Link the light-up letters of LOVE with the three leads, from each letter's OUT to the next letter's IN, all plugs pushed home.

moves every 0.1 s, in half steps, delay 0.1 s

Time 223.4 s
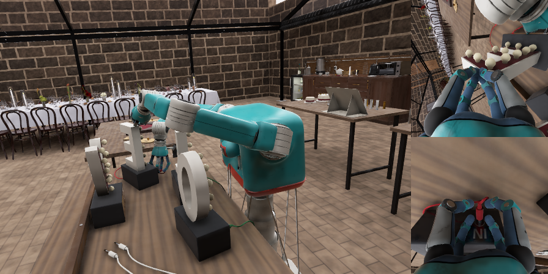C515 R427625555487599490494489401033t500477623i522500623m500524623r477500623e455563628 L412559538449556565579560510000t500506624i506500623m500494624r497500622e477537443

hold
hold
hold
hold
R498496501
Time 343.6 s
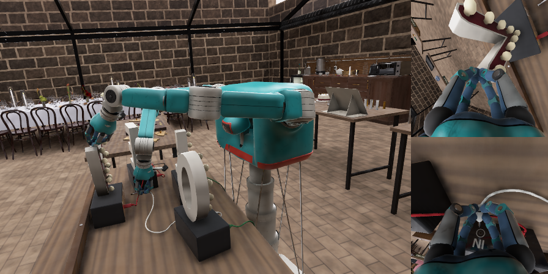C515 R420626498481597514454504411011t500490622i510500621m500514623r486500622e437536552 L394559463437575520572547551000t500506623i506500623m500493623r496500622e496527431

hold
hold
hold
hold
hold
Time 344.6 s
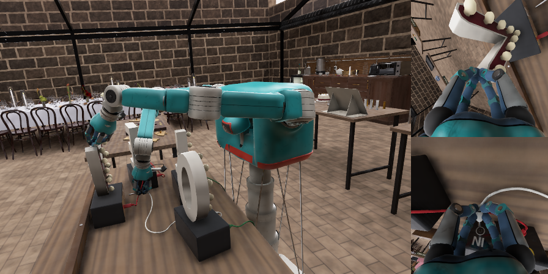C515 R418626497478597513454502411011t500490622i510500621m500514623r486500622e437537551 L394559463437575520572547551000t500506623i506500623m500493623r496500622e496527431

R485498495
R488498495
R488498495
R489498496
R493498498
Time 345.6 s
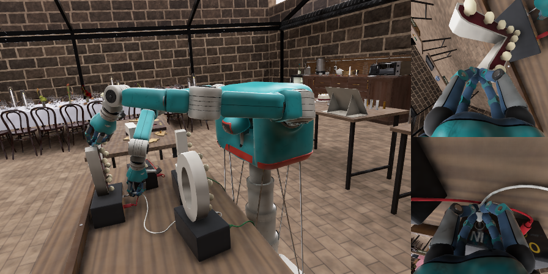C515 R413626495477596512454500411011t500490622i510500621m500515623r486500622e438538550 L394559463437575520572547551000t500506623i506500623m500493623r496500622e496527431

R525498508e500484503
R524498506
R514498504
hold
hold
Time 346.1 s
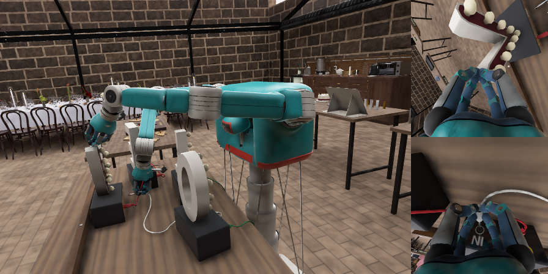C515 R418626497476596512454500411011t500490622i510500621m500515623r486500622e437536551 L394559463437575520572547551000t500506623i506500623m500493623r496500622e496527431

hold
hold
hold
hold
hold
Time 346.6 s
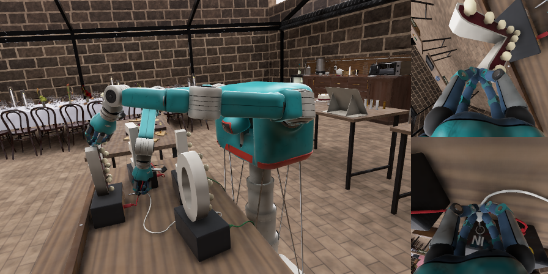C515 R418626497476596512454500411011t500490622i510500621m500515623r486500622e437536551 L394559463437575520572547551000t500506623i506500623m500493623r496500622e496527431

hold
R492500497
R485500495502500499500
R486500493
R488498495
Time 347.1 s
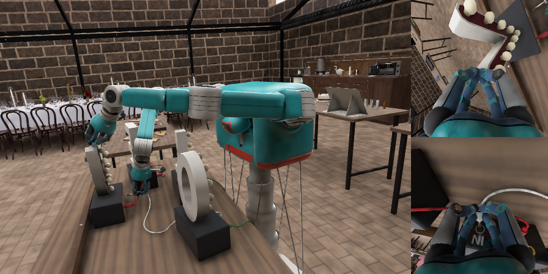C515 R416626496477596513454501411011t500490622i510500621m500515623r486500622e438537550 L394559463437575520572547551000t500506623i506500623m500493623r496500622e496527431

R489498496
R489498496
R490498495
R490498498
hold
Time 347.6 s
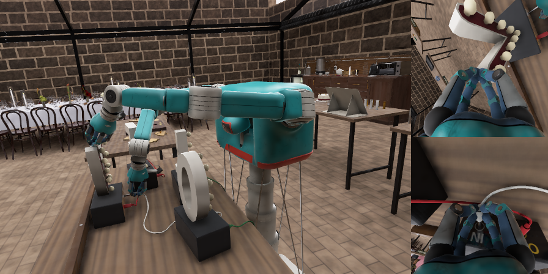C515 R413626495477596513454501411011t500490622i510500621m500515623r486500622e438538549 L394559463437575520572547551000t500506623i506500623m500493623r496500622e496527431

R496498498
hold
hold
R497498500
R493498498
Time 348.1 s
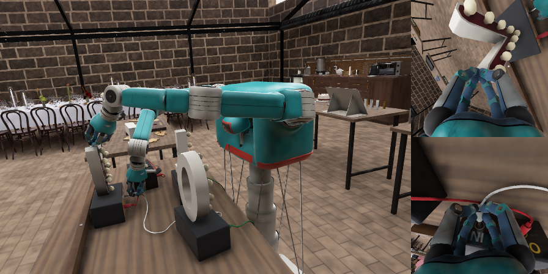C515 R413626495477597513454501411011t500490622i510500621m500515623r486500622e438538549 L394559463437575520572547551000t500506623i506500623m500493623r496500622e496527431

R492496497
R492496497
R492496497
R490498495
R488500495
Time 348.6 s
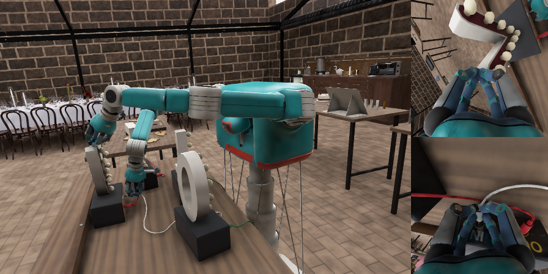C515 R411626494478597513454501411011t500490622i510500621m500514623r486500622e438539549 L394559463437575520572547551000t500506623i506500623m500493623r496500622e496527431

R486500496
hold
R496498501
R497496500
R496496498
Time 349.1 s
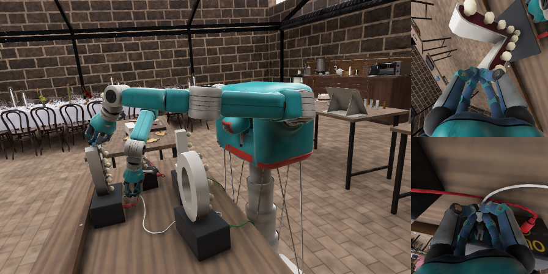C515 R410626494477597513454501411011t500490622i510500621m500514623r486500623e438540548 L394559463437575520572547551000t500506623i506500623m500493623r496500622e496527431

hold
hold
Rt500512493i483500490m500479488r520500488
Rt500502497i494500496m500490494r509500494
Rt500491500i508500500m500504499r496500499
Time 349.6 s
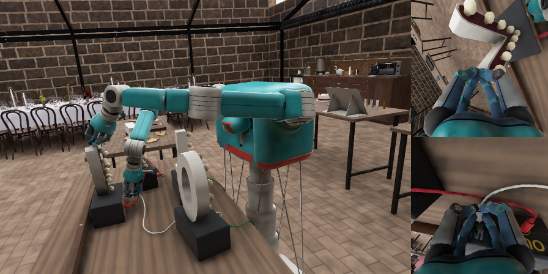C515 R410626494478597513454501411011t500490622i510500621m500514623r486500623e438540548 L394559463437575520572547551000t500506623i506500623m500493623r496500622e496527431

Rt500488502i513500502m500509501r491500501
Rt500487502i514500502m500510501r490500501
Rt500492501i510500502
Rt500497500i504500501m500503501r497500501
hold
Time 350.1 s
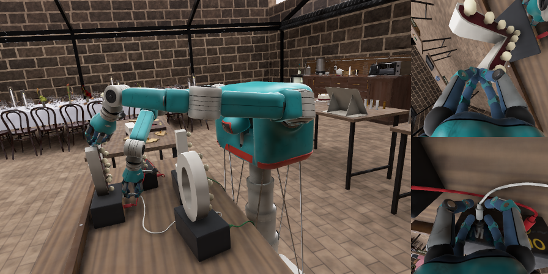C515 R409626494477596513454501411033t500476623i523500623m500523623r477500623e438540548 L394559463437575520572547551000t500506623i506500623m500493623r496500622e496527431

Rt500501500i499500500r501500500
Rm500499500
hold
hold
R500498500
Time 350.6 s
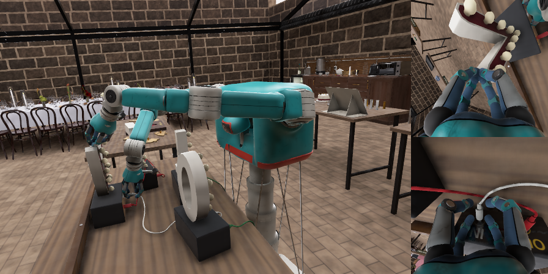C515 R409626494477596513454501411033t500477623i524500623m500523624r477500623e438540548 L394559463437575520572547551000t500506623i506500623m500493623r496500622e496527431

R500494500
R504490502
R508488503
R514490504500500497500
R519494507
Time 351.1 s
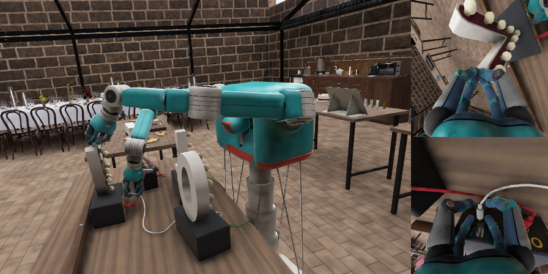C515 R410624494477596513454501411033t500477623i523500623m500523624r477500623e438538549 L394559463437575520572547551000t500506623i506500623m500493623r496500622e496527431

R519502507502500496500
R512510505502500493500
R507514502502502493500
R500512500502502496500
R498508501
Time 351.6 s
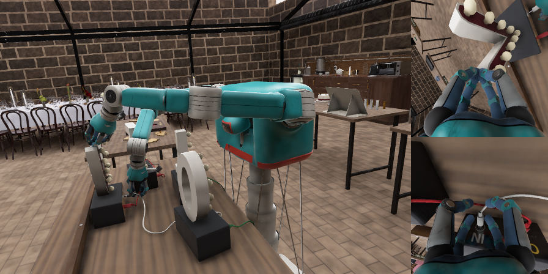C515 R414625496482597514454504411033t500477623i523500623m500523624r477500623e438539550 L394559463437575520572547551000t500506623i506500623m500493623r496500622e496527431

hold
hold
hold
R499502498
R499504498
hold
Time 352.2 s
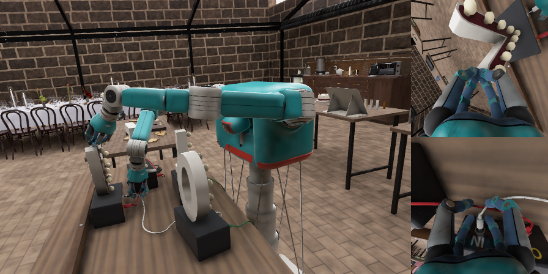C515 R414627496482597515454505412033t500477623i523500623m500523624r477500623e438540550 L394559463437575520572547551000t500506623i506500623m500493623r496500622e496527431

hold
hold
Rm500487499r512500500
hold
Rr512500500
hold
